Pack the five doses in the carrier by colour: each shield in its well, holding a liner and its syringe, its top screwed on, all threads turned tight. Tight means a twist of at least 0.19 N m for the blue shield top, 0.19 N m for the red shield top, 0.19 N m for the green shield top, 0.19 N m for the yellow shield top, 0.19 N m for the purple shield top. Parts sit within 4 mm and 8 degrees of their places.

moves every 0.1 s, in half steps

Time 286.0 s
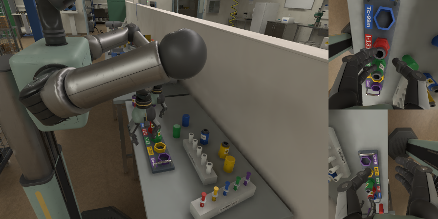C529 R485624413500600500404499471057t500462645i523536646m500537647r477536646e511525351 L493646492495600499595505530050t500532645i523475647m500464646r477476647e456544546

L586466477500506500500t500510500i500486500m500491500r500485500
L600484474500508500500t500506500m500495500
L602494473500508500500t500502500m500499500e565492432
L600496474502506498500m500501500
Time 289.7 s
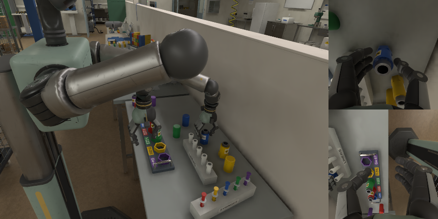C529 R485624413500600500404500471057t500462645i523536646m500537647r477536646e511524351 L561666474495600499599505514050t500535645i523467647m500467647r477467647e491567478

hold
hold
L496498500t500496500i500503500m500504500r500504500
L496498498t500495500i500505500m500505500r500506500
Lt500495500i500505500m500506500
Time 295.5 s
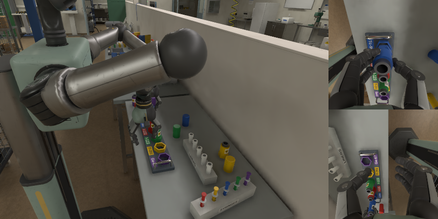C529 R485624413500600500404500471057t500462645i523536646m500537647r477536646e511524351 L483648514495600500599505516037t500527644i523485646m500473647r477487646e436546558

hold
hold
hold
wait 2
L496502496502504500500
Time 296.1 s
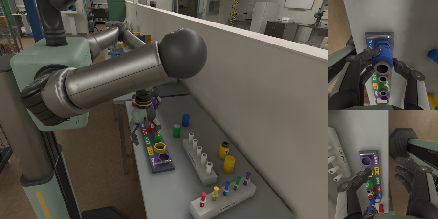C529 R485624413500600500404500471057t500462645i523536646m500537647r477536646e511524351 L484648514495600500599505516037t500527644i523485646m500473647r477487646e436546557

L494512497502508500500
L494518497500508500500
L496516498500506498500
L496514498
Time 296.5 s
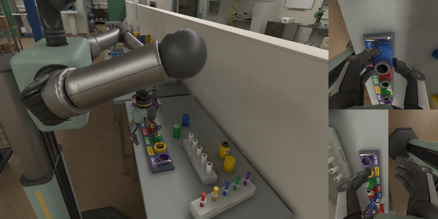C529 R485624413500600500404500471057t500462645i523536646m500537647r477536646e511524351 L483653514496600500599504510037t500527644i523485646m500473647r477487646e437548557

L498512498
L500512498
L498514496
L498516496
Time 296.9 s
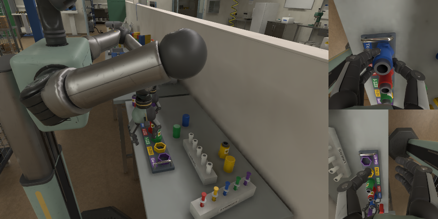C529 R485624413500600500404500471057t500462645i523536646m500537647r477536646e511524351 L483658513496600500599504511037t500527644i523485646m500473647r477487646e438550557

L498514498
L498506498
hold
hold
R498500498 L498502498t500474491i500505498m500517496r500504498
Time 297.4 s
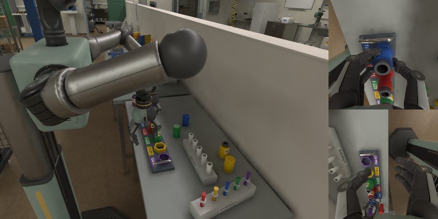C529 R485624413500600500404500471057t500462645i523536646m500537647r477536646e511524351 L483660513496600500599504510037t500527644i523485646m500473647r477487646e439551557

Lt500492501i500486505m500502502r500491503
Lt500517507i500455505m500481505r500451504
L494502499t500542503i500432493m500462501r500428493
Lt500545499i500433480m500459497r500429481
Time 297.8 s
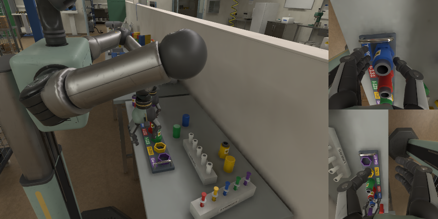C529 R485625413500600500404500471057t500462645i523536646m500537647r477536646e511525351 L483660513496600500599504510069t500541650i523444652m500454652r477444651e439551557

Lt500535495i500462484m500472495r500462485
Lt500518495i500483490r500485491
Li500490493r500490492
Lt500504498i500491493
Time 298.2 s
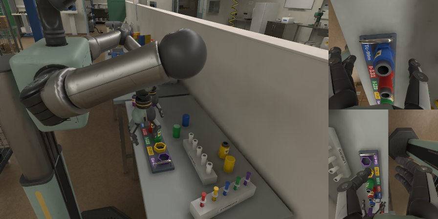C529 R485625413500600500404500471057t500462645i523536646m500537647r477536646e511525351 L483660514496600500599504510126t500573646i523403634m500427647r477404634e439551557

L500490496t500499499i500494495m500503500
L500478496t500495499m500507500
L505460490t500491500m500510500e506476496
L514444479t500490500m500510500r500499499
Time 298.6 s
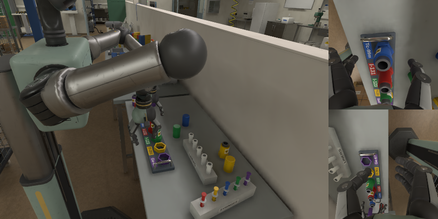C529 R485625413500600500404500471057t500462645i523536646m500537647r477536646e511525351 L483656513496600500599504511117t500569645i523399630m500434647r477398630e439549557

L531444459500498502500t500491500m500510500
L547460440500496502500t500492499m500510499
L560474425500496500500t500494499m500511499
L564484420500496500500t500494500m500511500e585486441
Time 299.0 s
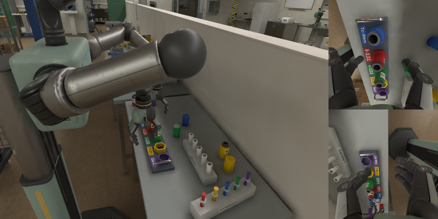C529 R485625413500600500404500471057t500462645i523536646m500537647r477536646e511525351 L493647501495600500599505513094t500559645i523399630m500447646r477397629e450544550

L565488418500496500500t500493500m500511500e586486431
L565488418500494500500t500492500m500511501
L565488418t500491500m500511500
L565488418500496500500t500491500m500511500
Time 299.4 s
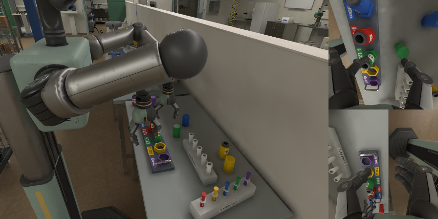C529 R485625413500600500404500471057t500462645i523536646m500537647r477536646e511524351 L508645484495600500599505516073t500551645i523399631m500460647r477397629e468542535

L565490418500496500500t500491500m500511500
L566488420500496498500t500491500m500505500
L566488420498496498500t500491500m500504500
L566488420498494500500t500491500
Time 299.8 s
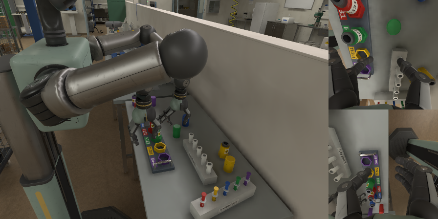C529 R485625413500600500404500471057t500462645i523536646m500537647r477536646e511524351 L522643466494600499598506519055t500541645i523399631m500469647r477397629e480543517

L566488420t500490500m500502500
L566488420500496498500t500497499i500499499m500507499r500501501e537498395
L564490420500496498500t500487497i500501501m500521494r500504503e530490385
L566488420500496498500t500497500i500498498m500499500r500499500e524494378
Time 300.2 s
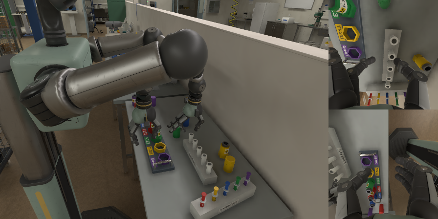C529 R485625413500600500404500471057t500462645i523536646m500537647r477536646e511524351 L537641448494600499597506523037t500533645i523399631m500478645r477399630e488542495

L558496429500496498500t500498500r500499499
L547514444500496498500t500501501
L531530465
L515540483
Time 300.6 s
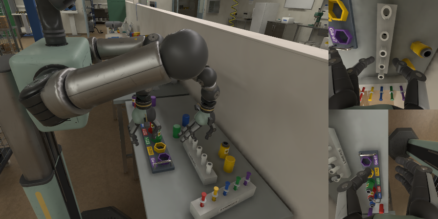C529 R485625412500600500404500471057t500462645i523536646m500537647r477536646e511524351 L547644435494600499597506525041t500531645i523399631m500472647r477398629e491547474

L504536496
L498522502
L496508502
hold
